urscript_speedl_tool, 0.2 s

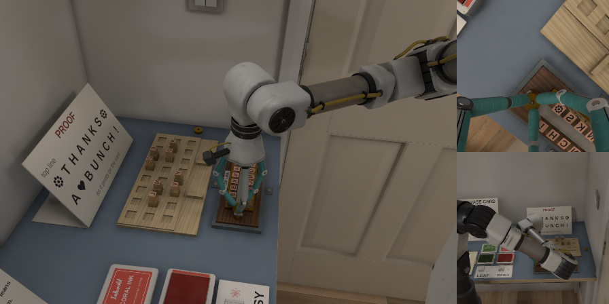R 53 630 577, 0 100 0, -7 0 100, 13, tips 0 -13 197, 11 5 198, -11 8 198. Base. Camera 691, 3 64 77, 100 -5 0

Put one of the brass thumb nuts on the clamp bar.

speedl(in_tool([0.000, 0.000, 0.000, -0.03, 0.01, 2.09]), a=5)
rq_move(255)
set_thumb([0.000, 0.000, 0.000])
set_index([0.000, 0.000, 0.000])
set_middle([0.000, 0.000, 0.000])
set_base([0.000, 0.000, 0.00])
